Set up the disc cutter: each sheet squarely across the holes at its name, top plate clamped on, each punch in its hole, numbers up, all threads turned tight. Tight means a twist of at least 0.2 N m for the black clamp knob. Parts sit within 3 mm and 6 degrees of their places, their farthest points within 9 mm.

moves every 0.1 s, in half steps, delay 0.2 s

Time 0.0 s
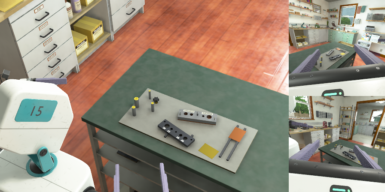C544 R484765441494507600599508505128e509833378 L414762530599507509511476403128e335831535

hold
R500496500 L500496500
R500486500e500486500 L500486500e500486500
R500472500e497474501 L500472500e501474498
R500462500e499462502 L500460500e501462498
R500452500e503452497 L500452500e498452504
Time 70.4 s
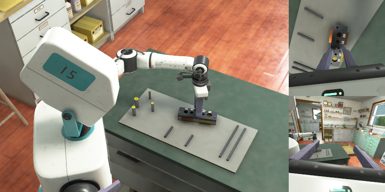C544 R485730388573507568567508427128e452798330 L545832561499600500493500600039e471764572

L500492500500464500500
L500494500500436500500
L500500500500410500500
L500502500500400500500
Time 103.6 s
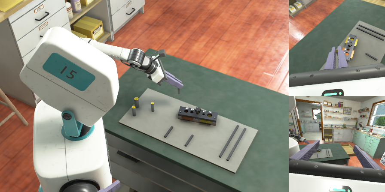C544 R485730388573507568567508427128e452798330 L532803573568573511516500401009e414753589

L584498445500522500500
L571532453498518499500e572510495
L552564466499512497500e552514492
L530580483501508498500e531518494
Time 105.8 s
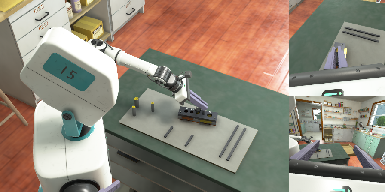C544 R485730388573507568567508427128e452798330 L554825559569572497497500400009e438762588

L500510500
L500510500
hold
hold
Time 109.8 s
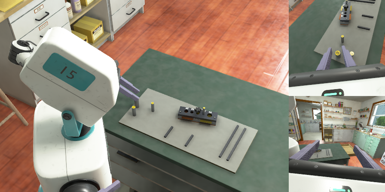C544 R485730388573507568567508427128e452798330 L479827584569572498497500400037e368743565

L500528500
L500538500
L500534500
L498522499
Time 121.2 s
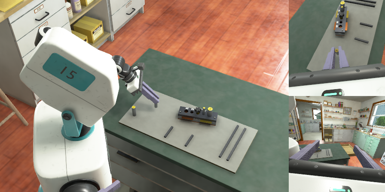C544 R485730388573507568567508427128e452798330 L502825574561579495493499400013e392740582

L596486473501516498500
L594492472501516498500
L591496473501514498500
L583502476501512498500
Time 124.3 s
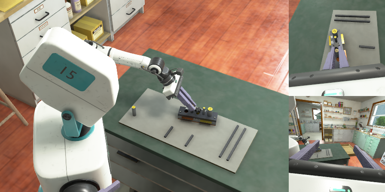C544 R485730388573507568567508427128e452798330 L541828562559579482471500404013e428763589

hold
hold
hold
L492488503500500500510
L482478505
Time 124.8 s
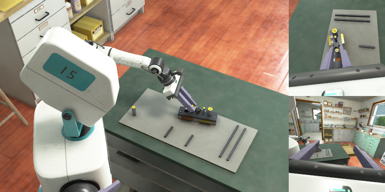C544 R485730388573507568567508427128e452798330 L541829562559579482471500404023e429764589

L465474509
L448478509
L423486509
L406492510
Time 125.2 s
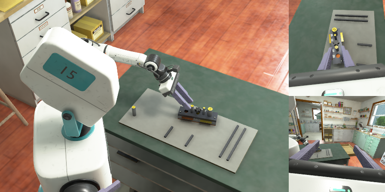C544 R485730388573507568567508427128e452798330 L535824564559579482471500404033e424761589

L397496511500500500500e406442484
L395500510
L395502510
L392504511
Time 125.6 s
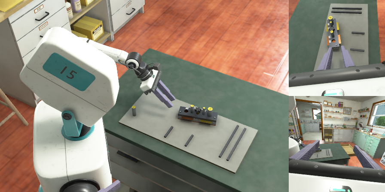C544 R485730388573507568567508427128e452798330 L515823566559579483471500404033e406749587

L394502512
L397502511e413472444
L404506509
L418510507500502500500
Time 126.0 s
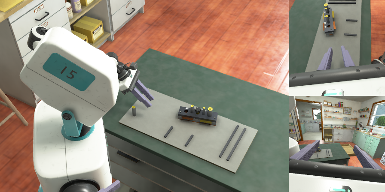C544 R485730388573507568567508427128e452798330 L488823569559579483472500404033e381736575

L446518504
L475520502
L492514503
hold
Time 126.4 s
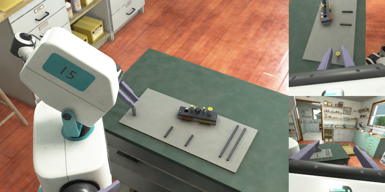C544 R485730388573507568567508427128e452798330 L476826570559578482471500404033e372736567

hold
hold
L500510500
L498520499
L498530499
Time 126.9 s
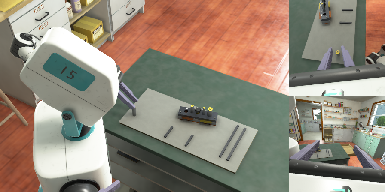C544 R485730388573507568567508427128e452798330 L475827570559579482471500404033e372736568

L500536500
L500532500502500501500
L500524500
hold
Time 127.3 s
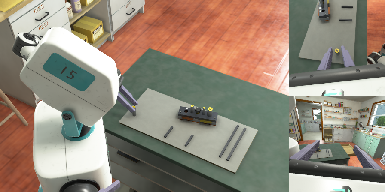C544 R485730388573507568567508427128e452798330 L475833570559579482471500404033e374738570

L500504500
L500500500
hold
L500500500500500500479
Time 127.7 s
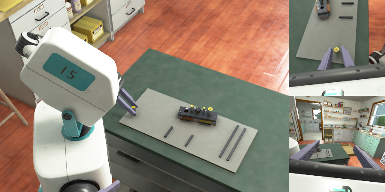C544 R485730388573507568567508427128e452798330 L475836570559579483471501404033e376738571

hold
hold
hold
hold
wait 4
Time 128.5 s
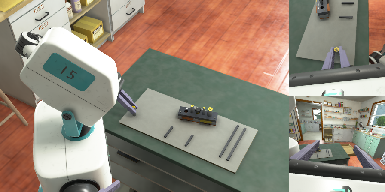C544 R485730388573507568567508427128e452798330 L475836570559579483471501404017e376738571

L500500500500500500494
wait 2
L503488499
L507474499
L529462498e509494504
L555458494e529496519
L578464491e552500536
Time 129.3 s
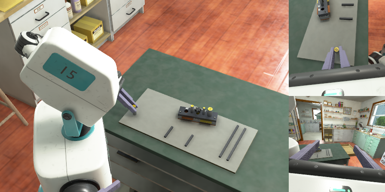C544 R485730388573507568567508427128e452798330 L476833570559579483471501404017e376737571

L594472492
L600476492
L601480490
L601480490
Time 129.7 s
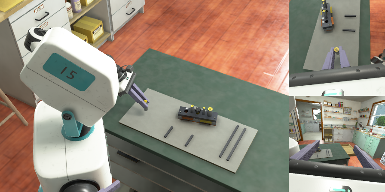C544 R485730388573507568567508427128e452798330 L492826568558579482471500404017e386737578

L601482490498498499500
L600484492
L598488491
L585500492501500498500
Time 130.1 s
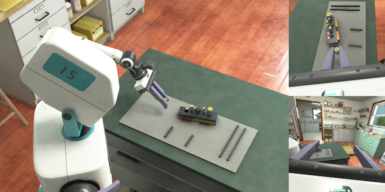C544 R485730388573507568567508427128e452798330 L514822566558579482471500404017e403747587

L566514495
L538524497
L513524499
L500514500
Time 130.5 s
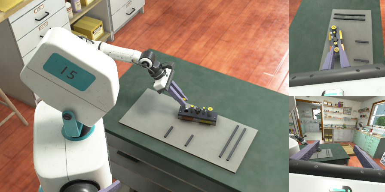C544 R485730388573507568567508427128e452798330 L533822564558579482471499404017e420758589

hold
hold
L500500500
hold
L500502500
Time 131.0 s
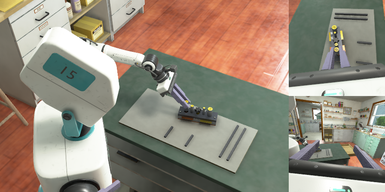C544 R485730388573507568567508427128e452798330 L535826564559579482471500404017e422760589

L498504499
L498506499
L499508502
L500510500
L500512500
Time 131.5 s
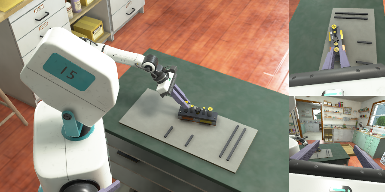C544 R485730388573507568567508427128e452798330 L534827564559579482471500404017e422760589

L500510500
L500510500
L500510500
L500510500
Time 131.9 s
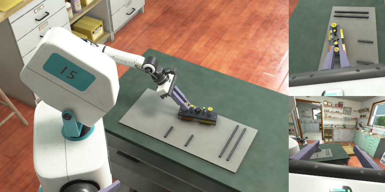C544 R485730388573507568567508427128e452798330 L534829564559579482471500404017e422761589

L500510500
L498510499
hold
hold
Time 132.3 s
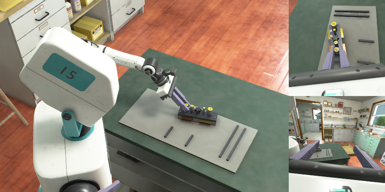C544 R485730388573507568567508427128e452798330 L534830564559579482471500404017e422761589

L498508499
L498506499499502502510
L498504499499502502509
hold
hold
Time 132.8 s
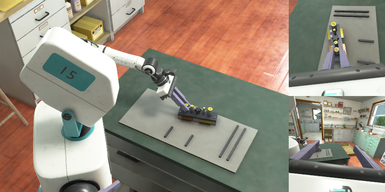C544 R485730388573507568567508427128e452798330 L534830564559579482470500405017e422761589

hold
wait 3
L495492502500500500540
L489482504500500500540
L480464506501500498540
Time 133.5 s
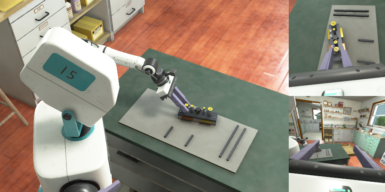C544 R485730388573507568567508427128e452798330 L534831564558579481470500405026e422761589

L472446509500500500540
L466430511500500500540
L465422510500500500540
L465428510500500500538
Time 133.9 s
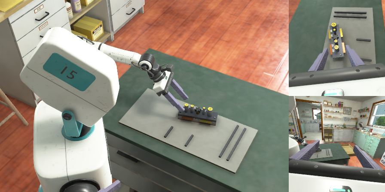C544 R485730388573507568567508427128e452798330 L529821566559579482471500404066e415755589

L472438509
L480458504
L489474504
L495490502
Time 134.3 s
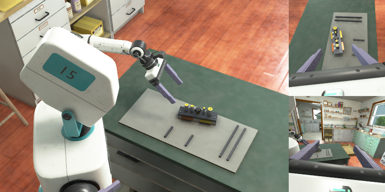C544 R485730388573507568567508427128e452798330 L523808568559579482471500404110e408750588

hold
hold
hold
L500500500
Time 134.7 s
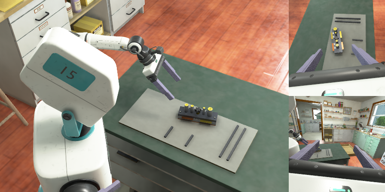C544 R485730388573507568567508427128e452798330 L521804568559579482471500404110e406749587

hold
hold
hold
hold
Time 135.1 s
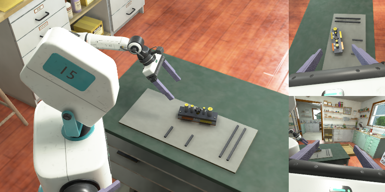C544 R485730388573507568567508427128e452798330 L521804568559579482471500404110e406749588

hold
hold
hold
hold
